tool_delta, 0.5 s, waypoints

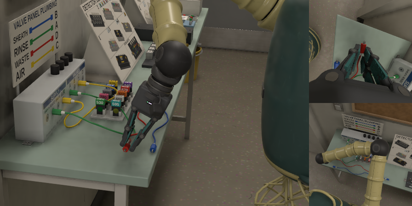R -35 574 1145, -41 91 -1, -90 -39 20, 13. Camera 628, 2 38 92, 100 -4 0

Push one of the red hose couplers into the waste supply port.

R464551464491542555487
